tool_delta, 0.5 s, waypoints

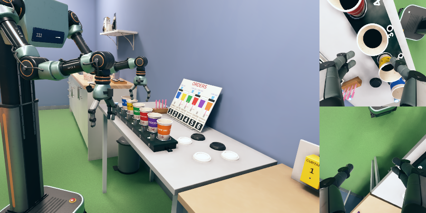R -212 277 821, 0 100 0, 42 0 91, 91, tips 0 -55 145, 12 53 147, -12 53 146. L -110 295 1358, 0 100 0, -100 0 8, 81, tips 0 49 146, 12 -49 147, -12 -48 146. Base. Camera 459, 2 24 97, 100 -7 0

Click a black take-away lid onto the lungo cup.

R501502499500500500501t500499500i500500500m500500500 L337520500500500506496t500498500i500503500m500502500 B500500500
